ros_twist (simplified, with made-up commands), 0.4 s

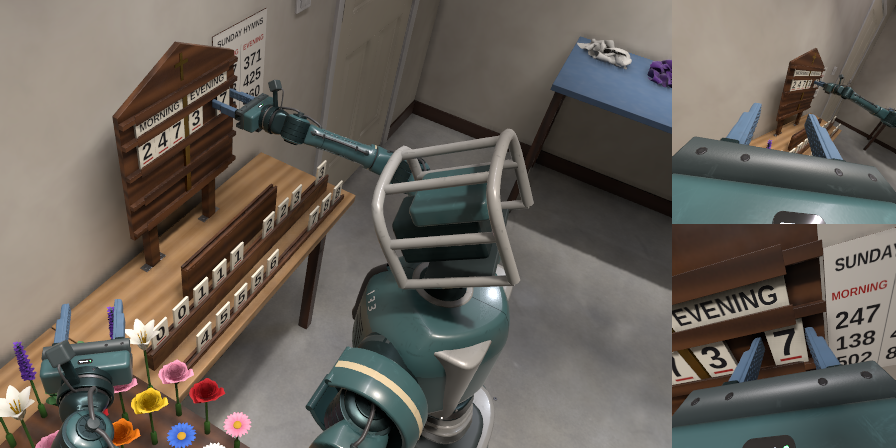R 730 -364 403, 100 -1 -1, -1 -100 0, 58. L 461 334 478, 67 -74 -3, -74 -67 0, 62. Base. Camera -33 686 1212, 27 -68 -68, -87 -47 13

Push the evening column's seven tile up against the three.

right_twist: {linear: {x: -0.007, y: 0.084, z: 0.000}, angular: {x: 0.00, y: 0.00, z: 0.30}}
right_gripper: {position: 0.058}
left_twist: {linear: {x: 0.000, y: 0.000, z: 0.000}, angular: {x: 0.00, y: 0.00, z: 0.00}}
left_gripper: {position: 0.062}
cmd_vel: {linear: {x: 0.000, y: 0.000}, angular: {z: 0.000}}
